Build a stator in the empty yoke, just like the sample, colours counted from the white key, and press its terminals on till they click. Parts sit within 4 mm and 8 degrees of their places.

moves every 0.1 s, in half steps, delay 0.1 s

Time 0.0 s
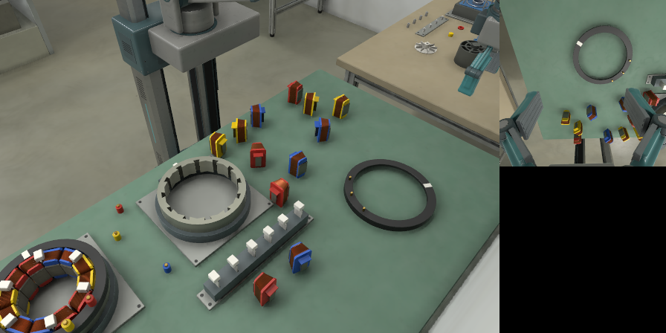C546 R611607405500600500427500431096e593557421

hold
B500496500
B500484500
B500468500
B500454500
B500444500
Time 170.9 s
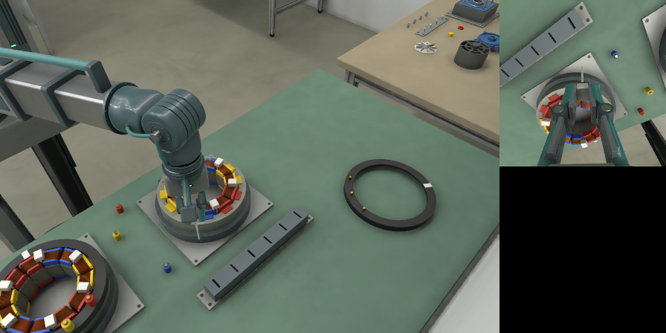C546 R471644357500600499401500485015e449591370

R469476558500554500500
R469476558500552500500
R470478560500552500500
R470480560502552499500
R469482558502554499500
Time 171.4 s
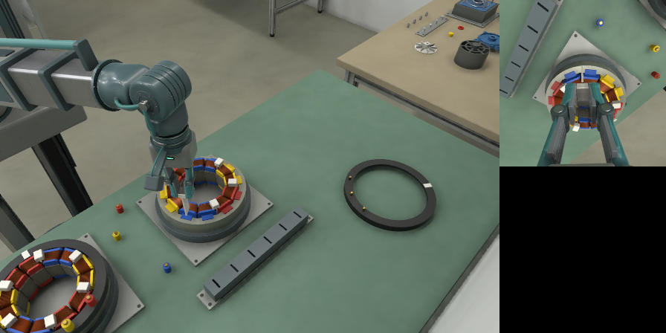C546 R465639369500600499402500521015e443587381

R470504556502550499500
R474542549500546500500
R481570539500534500500
R489576523
R495558512500510500500
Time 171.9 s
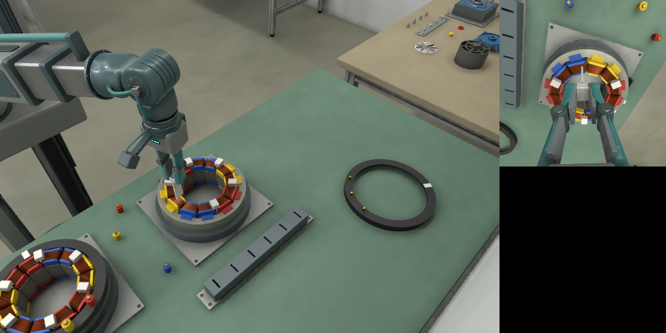C546 R460643378500600500413500549015e438591388

hold
hold
hold
hold
R500512500
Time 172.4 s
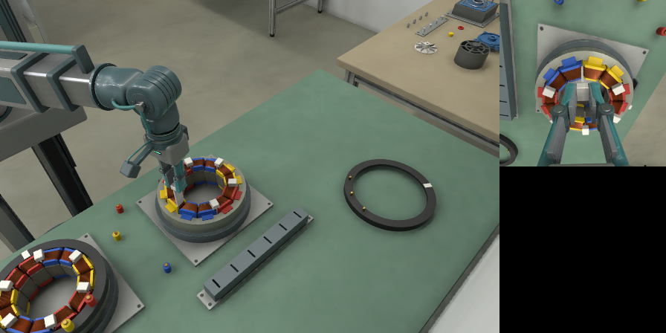C546 R460650380500600500415500553015e437597389

R500522500
R500532500
R500536500
R500540500
R500542500
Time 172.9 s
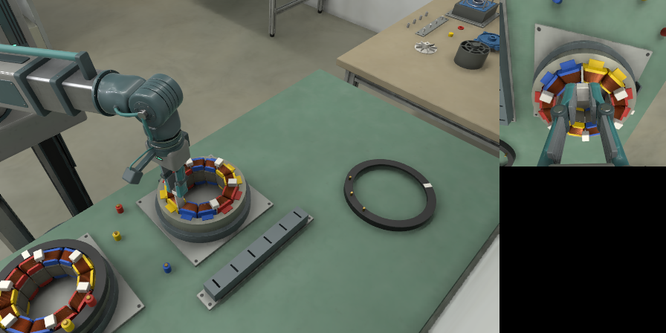C546 R460656380500600500415500553015e437601389

R500542500
R500542500
R500540500
R500538500
R500526500
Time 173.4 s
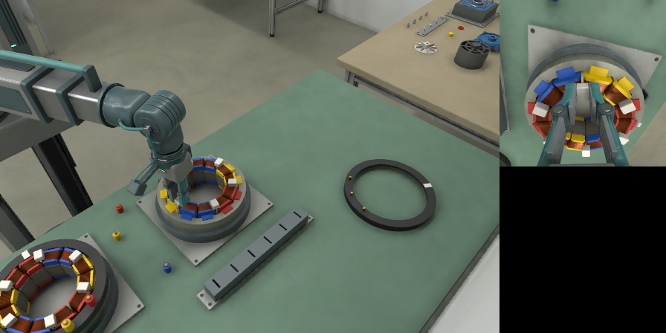C546 R460664380500600500415500553015e437608390

R500514500
hold
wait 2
R500500500500500500517
hold
hold
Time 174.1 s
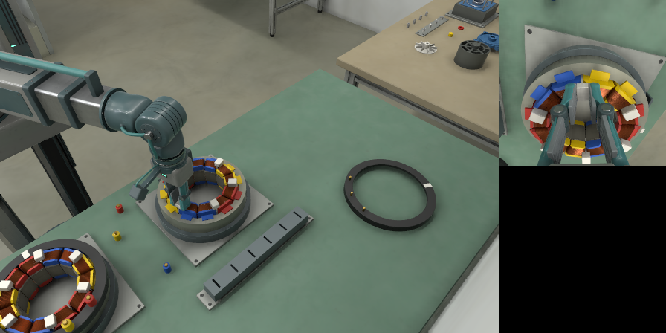C546 R460666380500600500415500553015e437610390

hold
hold
hold
R500494500
R500482500
R500474500
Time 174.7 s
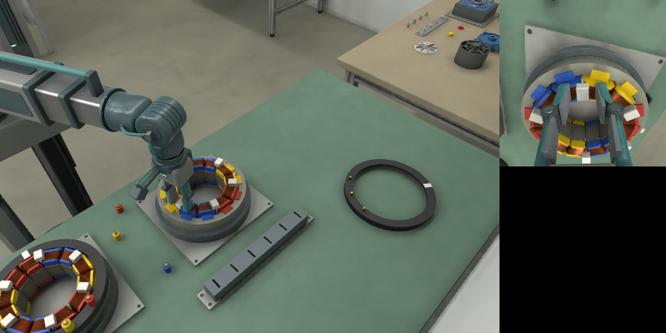C546 R460665380500600500415500553032e437609390

R500470500
R500474500
hold
hold
hold
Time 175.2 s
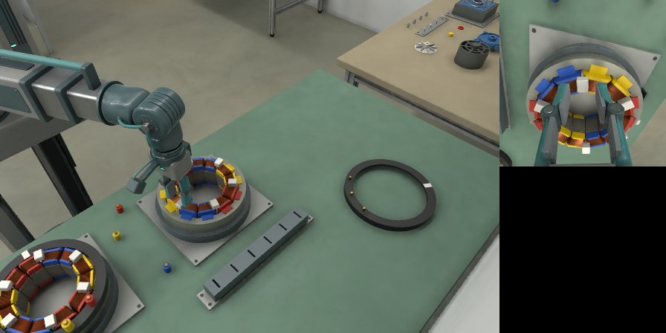C546 R460661380500600500415500553032e437606390

hold
B500501500
B500505500
B500512500
B500522500
B500531500
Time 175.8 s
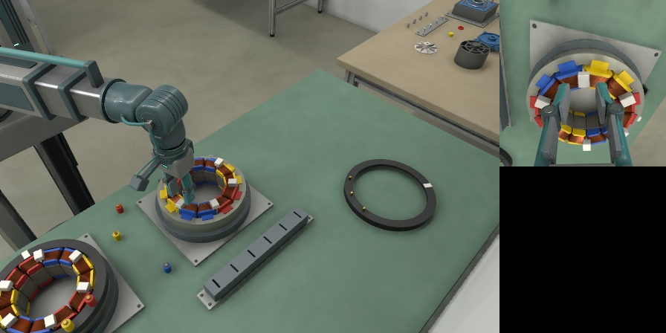C546 R463660383500600500415500553032e440605393

B500540500
B500547500
B500554500
B500560500
B500566500
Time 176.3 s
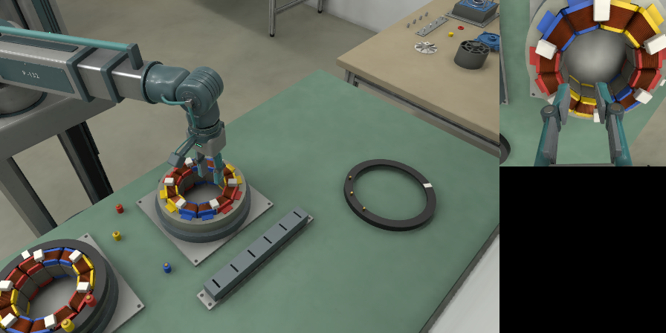C546 R478660398500600500415500553032e453605405

B500569500
B500572500
B500573500
B500574500
R500500500 B500573500
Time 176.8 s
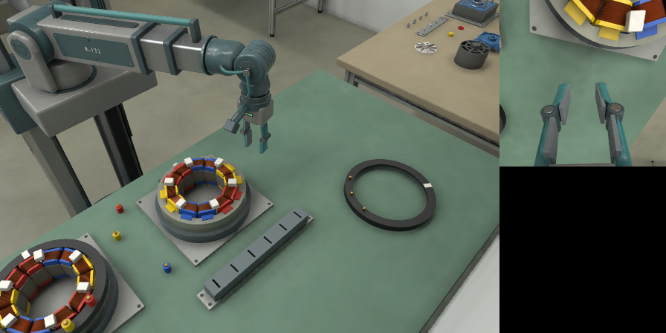C546 R508660426500600500415500553032e485605435

B500571500
B500568500
B500564500
B500559500
B500552500
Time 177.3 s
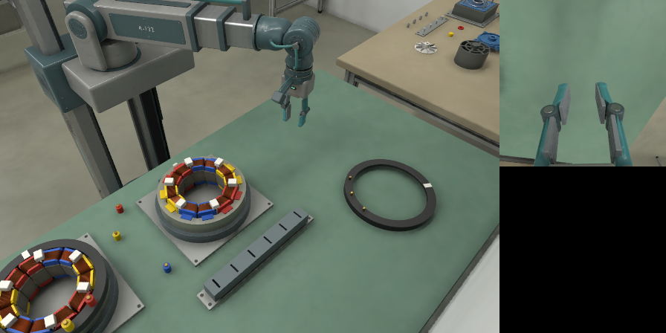C546 R531660447500600500415500553032e505605455

B500545500
B500537500
B500528500
B500519500
B500510500
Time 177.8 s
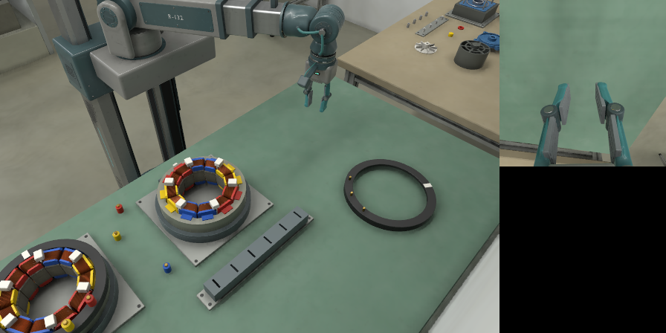C546 R545661461500600499415500553032e521605470

hold
hold
hold
hold
R501500497
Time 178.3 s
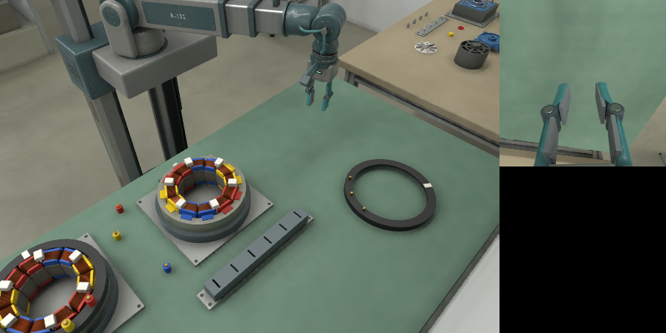C546 R546660462500600500415500553032e523605472

R507498483
R518496464500502500500
R534502431500504500500
R549510403500506500500
R558518381500506500500
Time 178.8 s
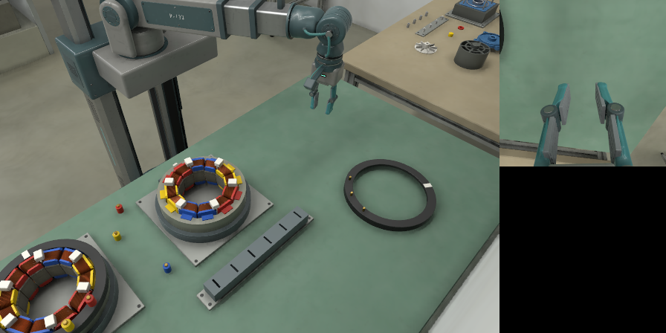C546 R550661453500600500416500554032e528605464

R563522369500508500500
R564522366500508500500
R564526366500508500500
R559542378
R549560394498506501500
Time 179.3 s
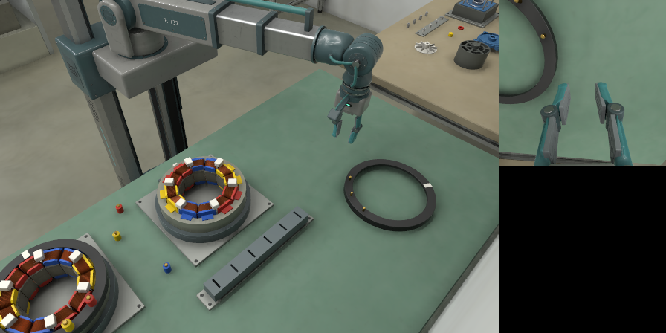C546 R562665430500600500418500558032e539608445

R533568429
R519560461
R506542486
R500520496499500498500
R499508498
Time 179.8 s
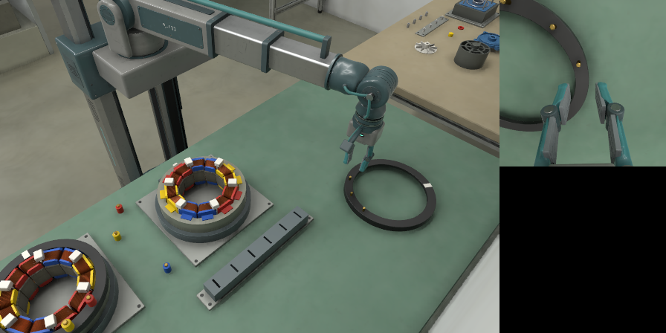C546 R567676418499600500420500560032e546618432

hold
hold
hold
R500516500
R500530500
R500542500
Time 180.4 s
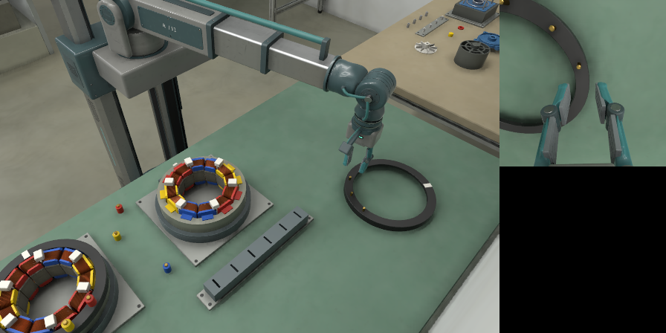C546 R567677418500600500420500559032e546619432

R500542500
R500530500
hold
hold
hold
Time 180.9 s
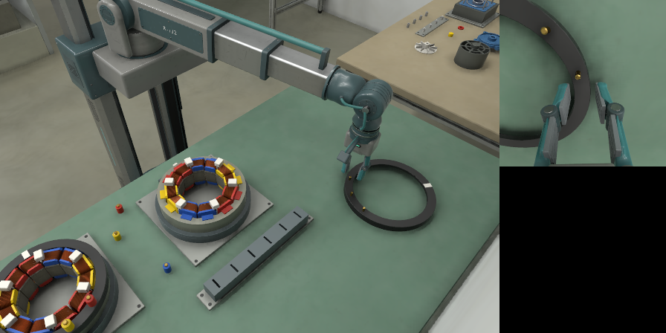C546 R567684418500600500420500559032e546625432

hold
R500500500500500500468
hold
hold
hold
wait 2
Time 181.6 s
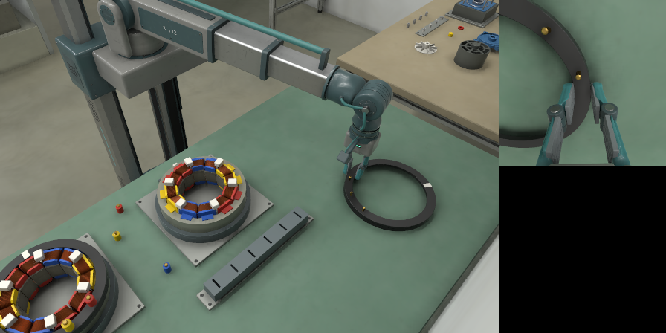C546 R567684418500600500420500560021e546625432

hold
hold
R499490498500498500500
R494470496500496500500
R479456490500486500500
R458454479499472498500
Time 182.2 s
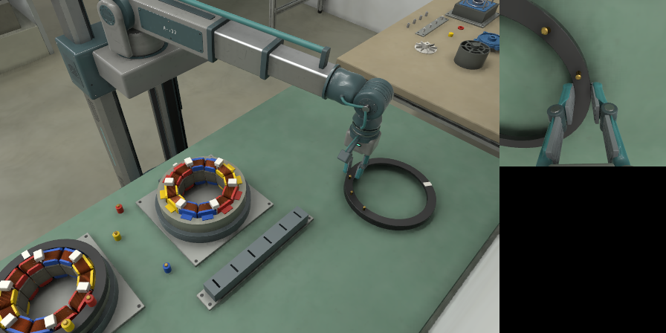C546 R566681418499600500418499558021e546622432

R437460469499460498500
R423464463499452498500
R417468461500448500500
R417470459500448500500
R417470459500448500500
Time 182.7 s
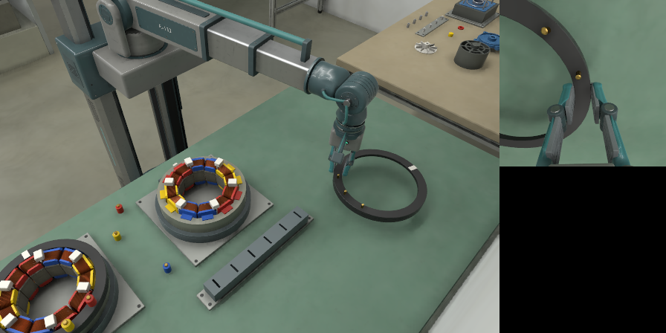C546 R552674411500600500404500529021e532616426

R417468459498448501500
R417468459497448499500
R417470459497448499500
R417470459499448498500
R417470459500448500500
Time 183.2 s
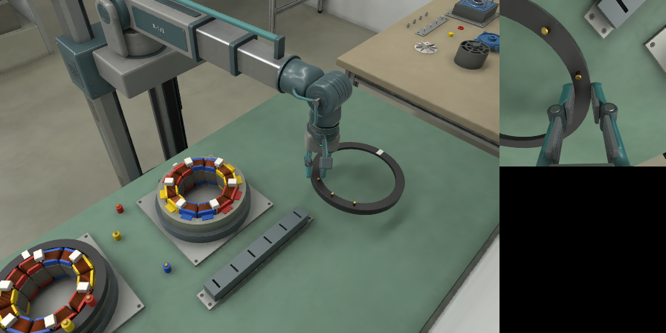C546 R537668404500600500400500497021e520612421

R418470459500446500500
R417470459500446500500
R417470459500448500500
R417468459500448500500
R417468459500448500500
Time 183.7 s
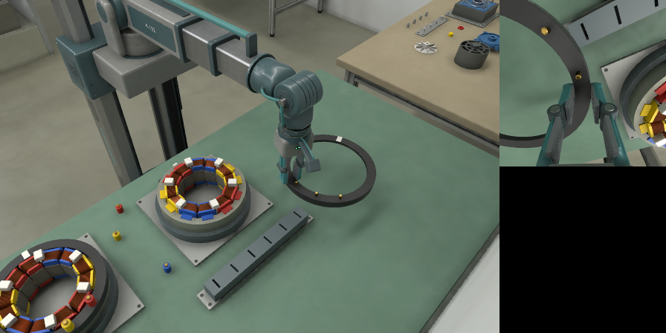C546 R521662396500600500408500461021e506607415

R417470459500448500500
R417470459499448498500
R417470459499448498500
R417470459500448500500
R417470461500448500500
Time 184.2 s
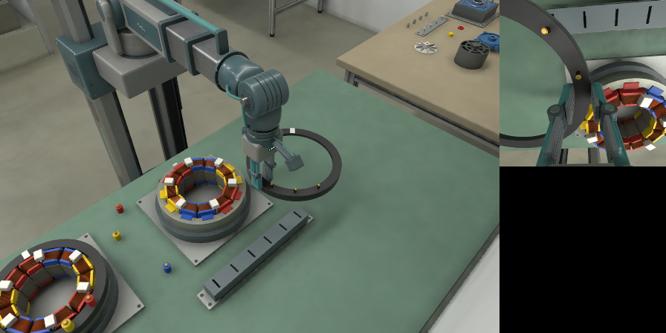C546 R502656387500600500431500428021e488601408

R419470460500448500500
R418470459500448500500
R417470459500448500500
R417470459500446500500
R417472459502446499500
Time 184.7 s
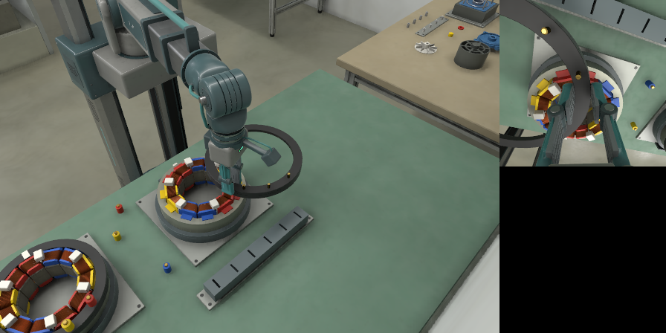C546 R488651379500600499458500409021e477597402

R417474459500448500500
R422498461500452500500
R431534466501456502500
R447564475501466502500
R468570485
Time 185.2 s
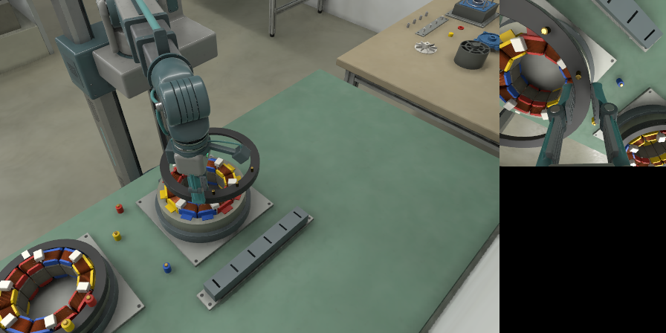C546 R472650372500600499491499400021e464595396

R484556495
R495530498502498499500
hold
hold
hold
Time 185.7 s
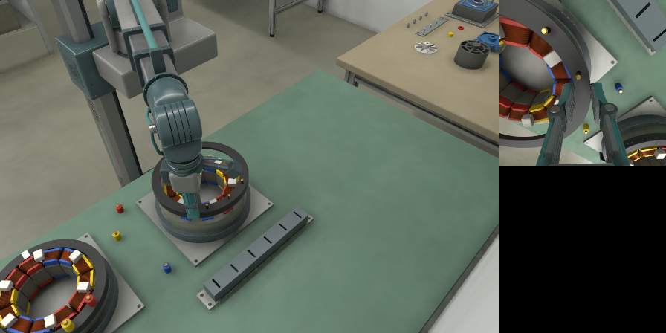C546 R469659370500600500497500400021e460604394

R500510500
R498522501
R498532501
R498534501
R501530502
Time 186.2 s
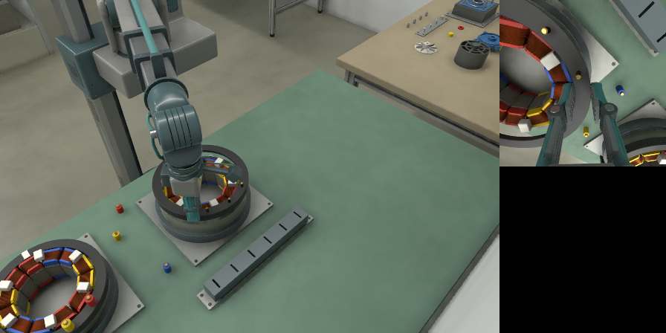C546 R469662370500600500497500400021e460606394

R500522500498500501500
R501514502497500499500
R499508503496500500500
hold
R500502500
